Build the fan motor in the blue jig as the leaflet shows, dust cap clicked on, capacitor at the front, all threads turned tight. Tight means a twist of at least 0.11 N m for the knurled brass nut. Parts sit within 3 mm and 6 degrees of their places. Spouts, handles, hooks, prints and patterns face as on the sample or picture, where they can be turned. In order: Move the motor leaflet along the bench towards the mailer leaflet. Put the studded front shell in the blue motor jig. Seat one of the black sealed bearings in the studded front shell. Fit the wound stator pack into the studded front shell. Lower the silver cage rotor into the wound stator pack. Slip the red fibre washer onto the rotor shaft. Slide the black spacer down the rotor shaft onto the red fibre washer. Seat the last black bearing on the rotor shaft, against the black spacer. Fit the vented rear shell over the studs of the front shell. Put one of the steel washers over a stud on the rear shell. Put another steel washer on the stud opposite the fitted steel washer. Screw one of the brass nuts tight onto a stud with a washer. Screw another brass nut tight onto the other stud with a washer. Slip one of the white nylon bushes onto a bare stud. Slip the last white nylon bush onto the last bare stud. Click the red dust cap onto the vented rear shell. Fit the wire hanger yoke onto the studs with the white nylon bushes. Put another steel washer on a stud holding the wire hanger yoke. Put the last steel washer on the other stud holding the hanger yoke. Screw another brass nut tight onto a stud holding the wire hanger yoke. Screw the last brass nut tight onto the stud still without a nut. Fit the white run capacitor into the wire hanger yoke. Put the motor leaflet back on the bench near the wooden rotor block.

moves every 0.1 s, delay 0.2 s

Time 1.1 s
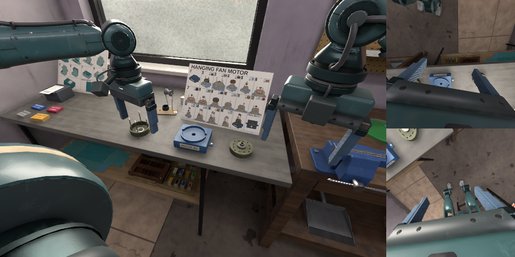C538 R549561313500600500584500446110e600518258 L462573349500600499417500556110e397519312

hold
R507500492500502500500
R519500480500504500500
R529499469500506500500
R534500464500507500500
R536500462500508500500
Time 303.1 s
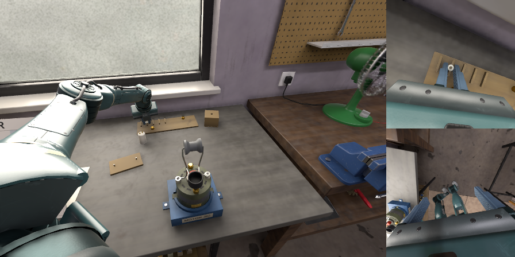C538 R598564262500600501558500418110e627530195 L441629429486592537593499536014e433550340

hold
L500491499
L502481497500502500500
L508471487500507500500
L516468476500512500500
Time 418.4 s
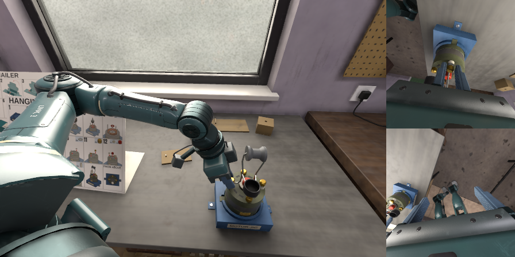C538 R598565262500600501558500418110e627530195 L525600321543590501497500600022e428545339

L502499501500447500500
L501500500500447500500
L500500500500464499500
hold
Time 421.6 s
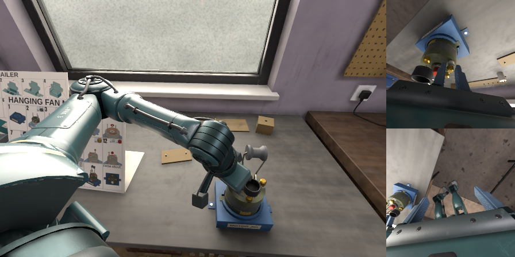C538 R598564262500600501558500418110e627530195 L525599321530590532427500569021e442549343

L498500501499550500500e453488491
L498500501500551500500
L499500501500550500500
L499500502500548500500
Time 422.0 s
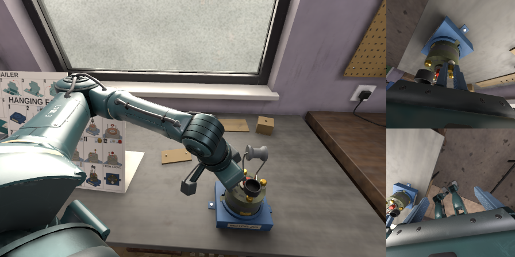C538 R598564262500600501558500418110e627530195 L525600321540590516463500593014e436547341

L499500502500547500500
L500500502500547500500e503496502
L500500502500548499500
L500500502501551499500
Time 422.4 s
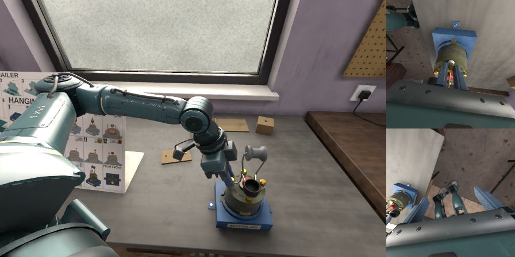C538 R598565262500600501558500418110e627530195 L525600321541590486530501595014e428546339

L500500502501552499510
L500500501500520500507
L500500499500477500500
L499500499501453500500e473492493
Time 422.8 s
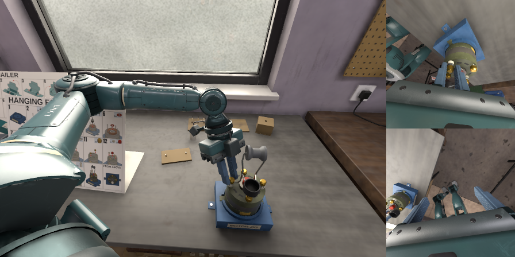C538 R598564262500600501558500418110e627530195 L525599322523590463584501554024e436546341

L499499499501450499500
L500499499500452499500
L500500499499453500500
Re500499500 L500501499499453500500e505509501
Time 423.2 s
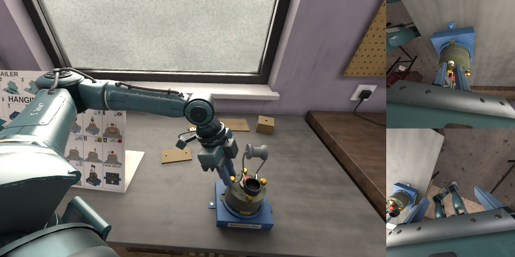C538 R598564262500600501558500418110e627530195 L525599321540590484537500593021e429544339

L501500499500452500500e515515505
L501500500500450500500
L501500500500448500500
L501500500500447500500
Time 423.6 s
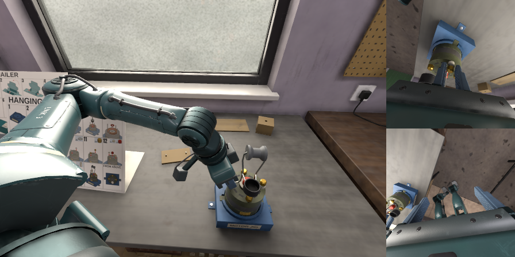C538 R598564262500600501558500418110e627530195 L525600321541590513470500595021e431547340

L501500500500468499479
L500500500500507500500
L498501501500538500500
L498500501500550500500
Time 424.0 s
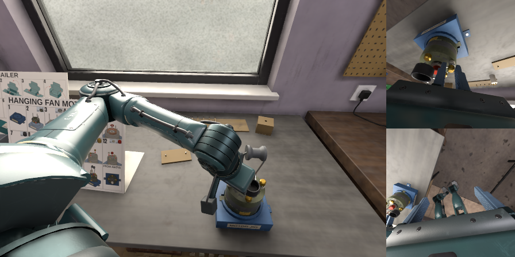C538 R598565262500600501558500418110e627530195 L525600321528590532425500566018e446551343

L498500501500552500500
L499500501500549500500
L500500501500548500500e487492496
L500500501500547500500
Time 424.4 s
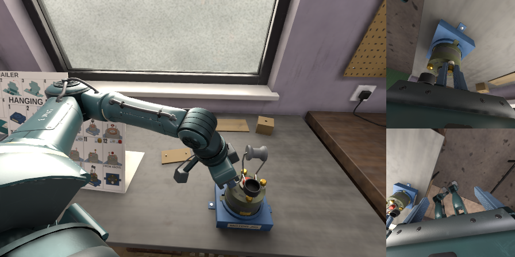C538 R598564262500600501558500418110e627530195 L525600321543590506484501599015e431549340

L501500501501542500500
L501499500501527499500
hold
hold
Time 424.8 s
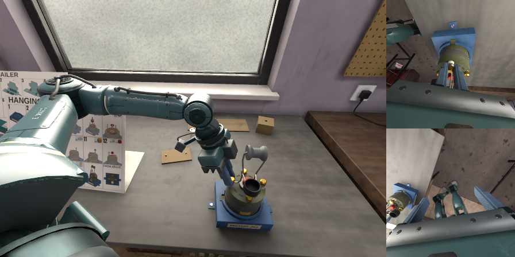C538 R598564262500600501558500418110e627530195 L525599321538590480544501590015e428547339

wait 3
L500499500500500500500
hold
hold
L500498500500510500500
L500498500500518500500
L500498500500515500500
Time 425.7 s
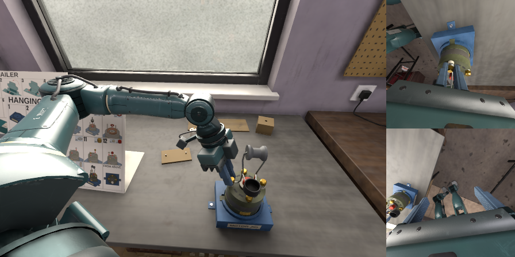C538 R598564262500600501558500418110e627530195 L525599321538590479547501588015e429548339

hold
hold
hold
L501499500500523500500
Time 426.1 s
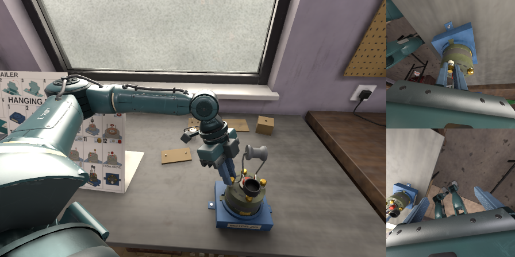C538 R598564262500600501558500418110e627530195 L525599321534590473562501578014e431548340

L501499500500544500500
L501499500499536499500
L500499500500515499500
L500499500
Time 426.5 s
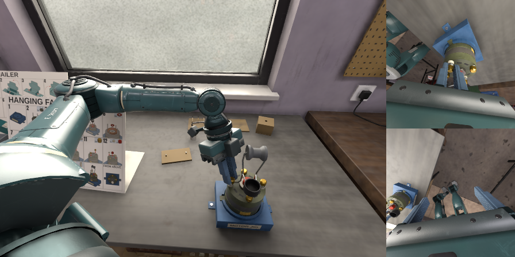C538 R598564262500600501558500418110e627530195 L525599322524590464583501556015e437549341

hold
L500499500500500500510
L500499500500500500507
hold
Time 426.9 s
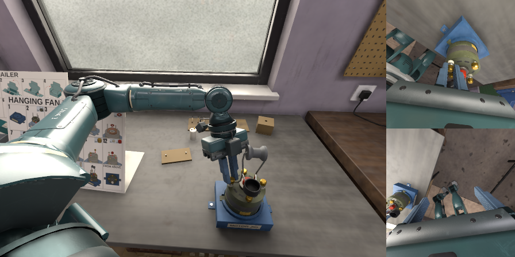C538 R598564262500600501558500418110e627530195 L525599322520590461589500545014e439550342

hold
L500500500
L500493500
L500484500e501489501
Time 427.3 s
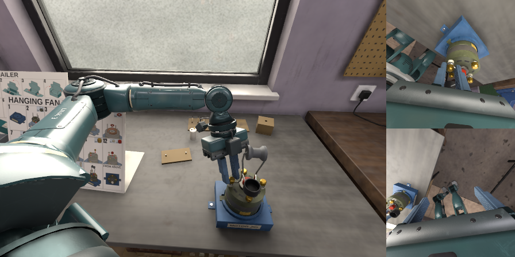C538 R598564262500600501558500418110e627530195 L525599322520590461589500545021e439549342

L500474500
L500468500
L500464500
L500463500
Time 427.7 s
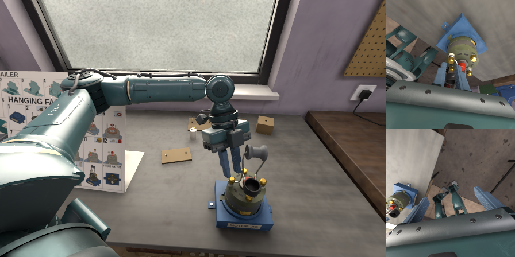C538 R598564262500600501558500418110e627530195 L525591322520590461589500545021e439546342

L500463500
L500463499
L501462498500499500500e506482500
L503462499502496501500e507480500
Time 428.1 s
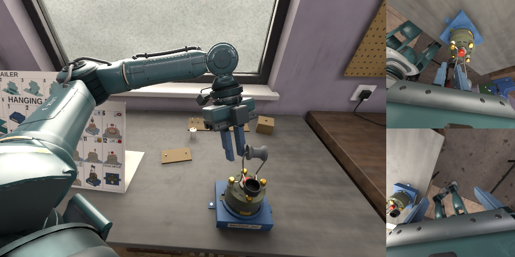C538 R598564262500600501558500418110e627530195 L525575322519590461589500545021e440540342

L506472500504490502500e506480499
L507488500505485504500
L508497500506483505500
L509499499507482505500
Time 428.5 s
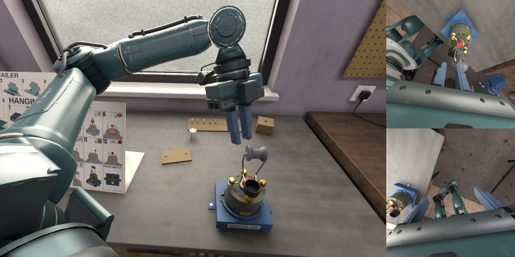C538 R598565262500600501558500418110e627530195 L526563322521592467584500554021e443533342

L509500499507482505500
L508500499506482506500
L508501500505483507500
L508500500505483507500
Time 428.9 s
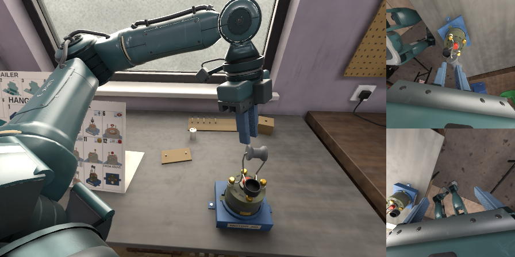C538 R598564262500600501558500418110e627530195 L530562321520596481568500574021e446528342

L508500499504482507500
L508500499504482507500
L508501500504482508500e519485496
L508500500503483508500
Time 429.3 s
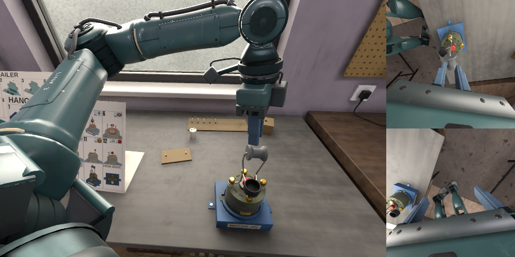C538 R598564262500600501558500418110e627530195 L533562321513599492547501589021e453523342

L508500499503483508500
L508500499502483508500
L509500499502482508500
L508500499501482508500
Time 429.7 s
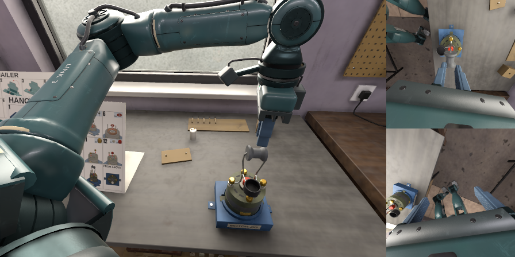C538 R598564262500600501558500418110e627530195 L537563321502600499523500597021e462518340

L508500499500482508500
L508500500500483508500
L508501500500483508500
L509500499499482508500e520495492
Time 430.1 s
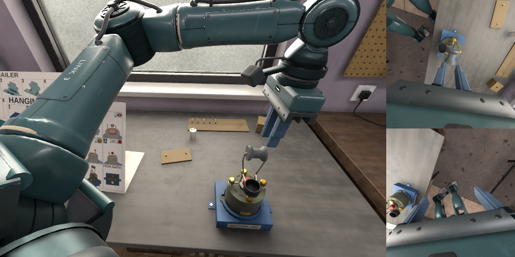C538 R598564262500600501558500418110e627530195 L540563321491600499497501600021e471515337

L508500499498482508500e520496492
L508500499498482508500e519498492
L508501500497483508500
L509500500497483508500
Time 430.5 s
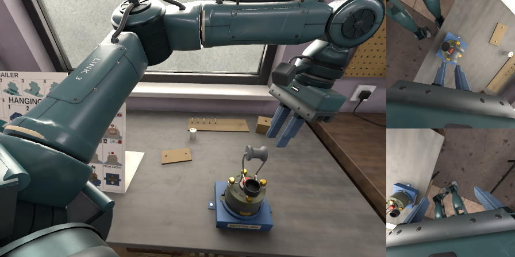C538 R598564262500600501558500418110e627530195 L544563321480598494471500596021e480513334

L508500499496483507500
L508501499496482507500
L507509500496484506500
L507517500496486505500
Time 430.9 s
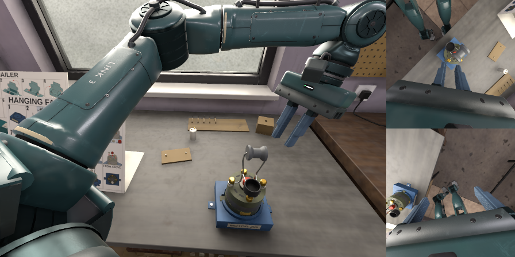C538 R598564262500600501558500418110e627530195 L547563320472594482448501586021e487515332

L504526499497491504500
L502531500499495502500e503514503
L501534500e500514504
L500534500e500514504
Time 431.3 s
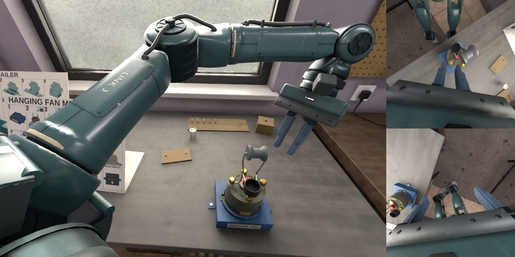C538 R598564262500600501558500418110e627530195 L549571320469591473434500575021e491520331

L500535500e500516504
L500535501e501516503
L500533500
L500531500
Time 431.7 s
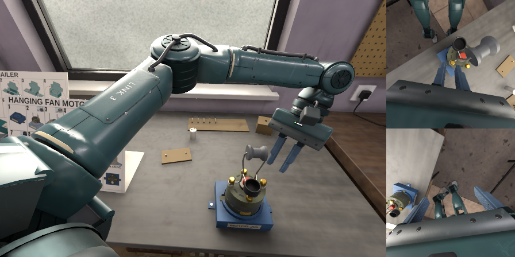C538 R598564262500600501558500418110e627530195 L550585320469591472433500575021e492526333

L500520500
L500508500
L500501500
hold
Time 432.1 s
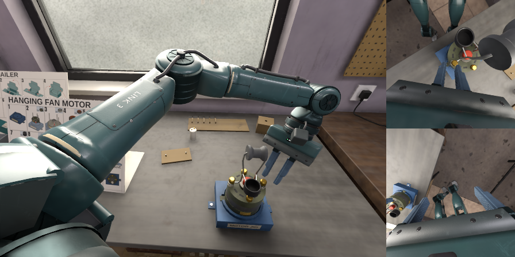C538 R598564262500600501558500418110e627530195 L550595320469591472434500575021e493532334

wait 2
L495502500
L490505501
L491508501
L495509500500500500479
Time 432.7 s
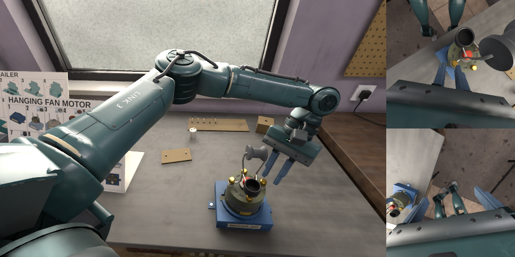C538 R598564262500600501558500418110e627530195 L549596320469591473434500575021e492532334

hold
L500502500
hold
L500502500500504500500
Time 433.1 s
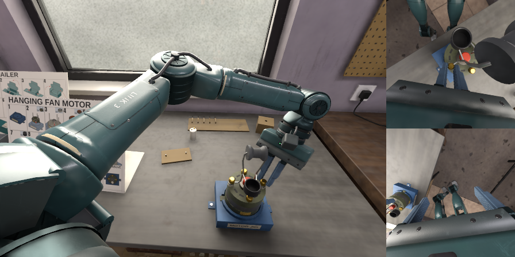C538 R598564262500600501558500418110e627530195 L546598320469591473434500575015e490534335

L500502500500524500500e510498494
L500502499500547500500
L500501499500559500500e519493488
L500501499500557500500
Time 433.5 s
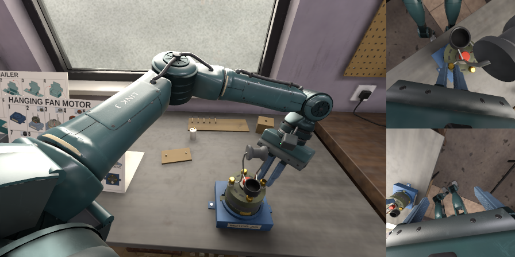C538 R598564262500600501558500418110e627530195 L547599320467591476443501582015e491533335

L500501499500537500500
hold
L501500500499503500500
hold
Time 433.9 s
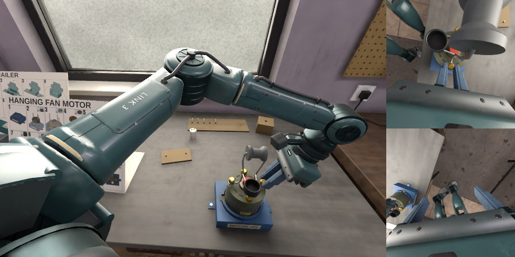C538 R598564262500600501558500418110e627530195 L546599320459591505512500599014e497531331

hold
L500500500500509500500
L500500500500518500500
L500500500500515500500
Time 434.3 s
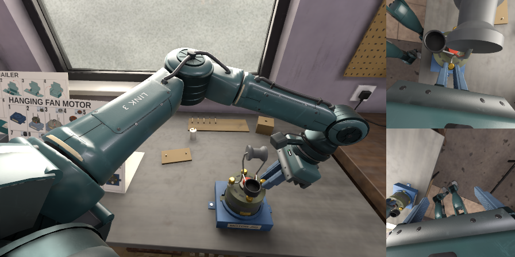C538 R598564262500600501558500418110e627530195 L546599320459591505515501599014e497531331

hold
hold
hold
hold
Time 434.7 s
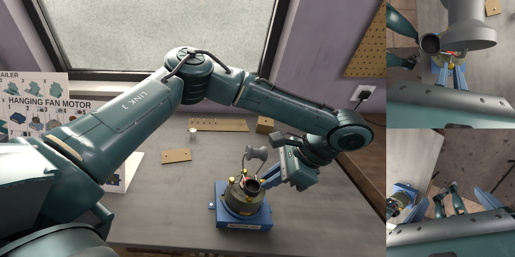C538 R598564262500600501558500418110e627530195 L546599320461591512531501595014e497531331

L500501500
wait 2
L500501500500524500500e497493500
L500501500500545500500
L500501500500537500500
hold
L500501501499502500500
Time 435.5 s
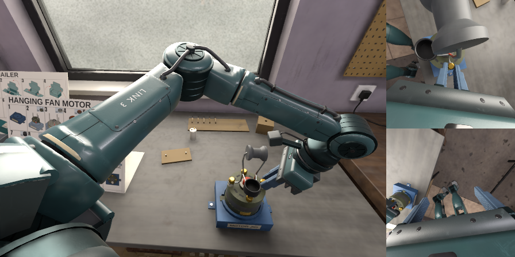C538 R598564262500600501558500418110e627530195 L546599320467591524559500581015e496528331

hold
hold
L500501501500500500510
L500501501500500500507
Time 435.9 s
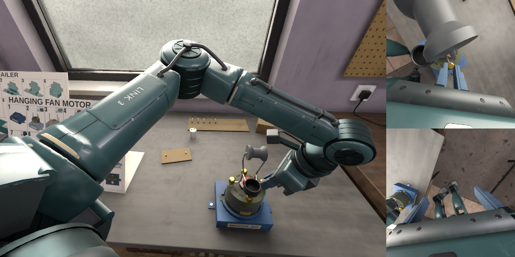C538 R598564262500600501558500418110e627530195 L546599320470591527569501573014e496528331

hold
hold
L500498500
L500491500
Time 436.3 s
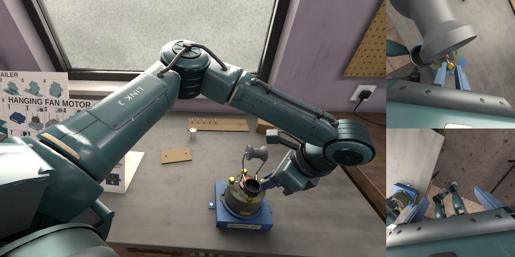C538 R598564262500600501558500418110e627530195 L546599320470591527569501572021e496528331

L500483500
L500474499e496483498
L500467499
L500463500
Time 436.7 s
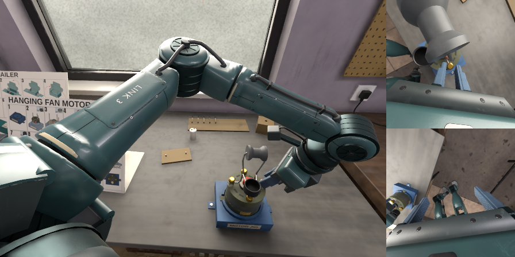C538 R598564262500600501558500418110e627530195 L546596320470591527569501573021e495526331

L500464500
L500464500e496472491
L499463501e495467488
L498460504e491464487
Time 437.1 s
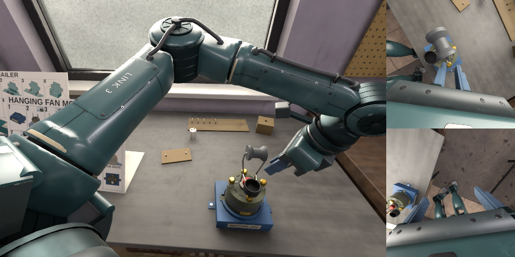C538 R598564262500600501558500418110e627530195 L546581320470592527569501572021e493519330

L494460510499501499518e485471492
L486470524498504498500e473484505
L479484538496506496500e462498517
L475500546495507496500e458507522
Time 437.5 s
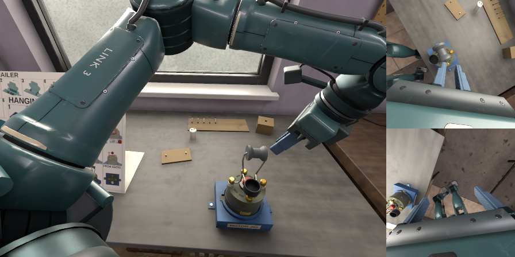C538 R598564262500600501558500418110e627530195 L545565322471592527569501572022e489505326

L474512546495507496500e459513521
L475521544496507496500e462517519
L476525542496507496500e465520516
L478528540495506496500e469521513
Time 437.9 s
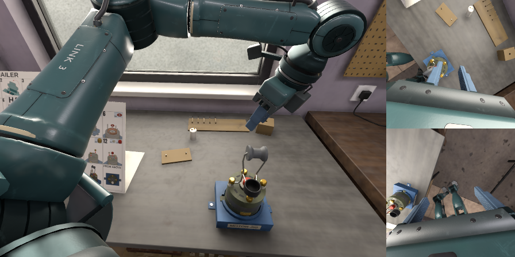C538 R598564262500600501558500418110e627530195 L536564338479595523576501565039e473507333

L478531540495506497500
L478531539496506497500
L478531540496507497500
L478530539496507497500
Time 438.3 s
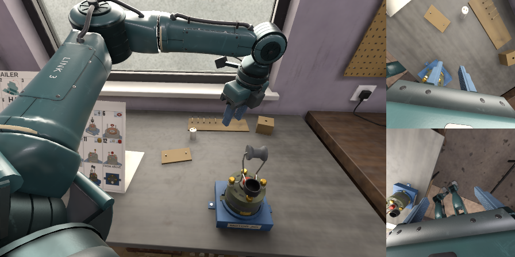C538 R598564262500600501558500418110e627530195 L526575356486597518582501558039e459515339

L478530539495506497500e483519504
L477530540495506497500e486518503
L477531540495506497500e491518503
L478531539496506497500
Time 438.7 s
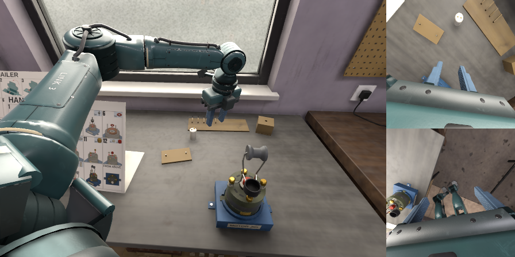C538 R598564262500600501558500418110e627530195 L517588372492599512587501550039e450525342

L479530539496506498500
L479530539495507498500
L479531538495507498500
L483530531497505498500
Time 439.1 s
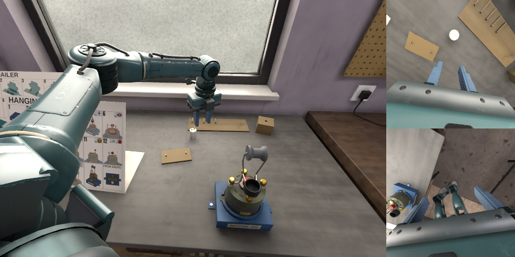C538 R598564262500600501558500418110e627530195 L507601389497600505591500542039e449533343

L488527522498503498500
L495516511499502499500
L499505504
hold
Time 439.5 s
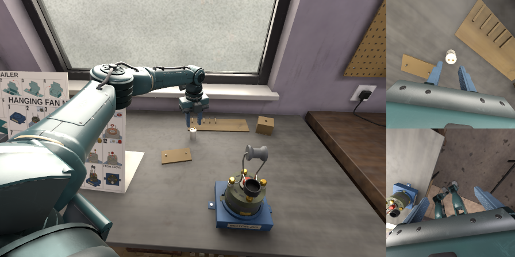C538 R598564262500600501558500418110e627530195 L500613402500600499594500535039e455543344

hold
hold
hold
L500510500
L501519500
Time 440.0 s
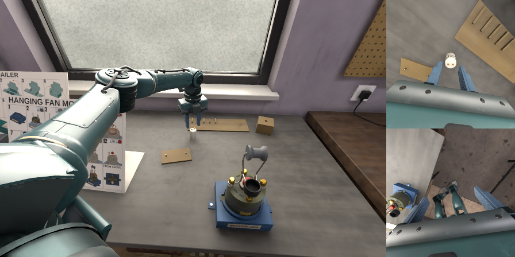C538 R598564262500600501558500418110e627530195 L500615403500600499594500534039e456544344

L501522500
L501517500
L499511500
L500505500
